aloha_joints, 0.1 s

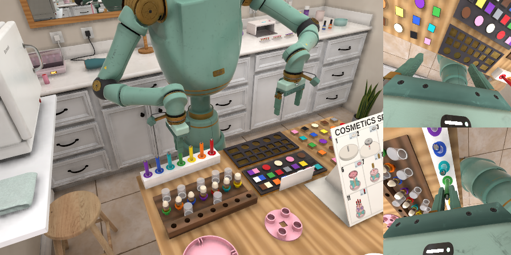R joints -8 39 -18 123 73 -119 -7, 269 -287 115, 0 -1 -100, -99 17 0, 12. L joints 52 39 -75 108 92 -107 100, 377 162 171, -1 0 -100, 0 -100 0, 110. Torso joints 483. Base. Camera 951 -650 713, -71 44 -55, 56 83 -6
[0.911, 0.677, -1.313, 1.889, 1.611, -1.872, 1.745, 1.00, -0.133, 0.682, -0.321, 2.140, 1.270, -2.082, -0.115, 0.11, 0.483, 0.000, 0.000, 0.000]

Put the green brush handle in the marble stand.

[0.912, 0.677, -1.313, 1.890, 1.613, -1.873, 1.745, 1.00, -0.136, 0.674, -0.320, 2.133, 1.257, -2.075, -0.126, 0.00, 0.482, 0.000, 0.000, 0.000]
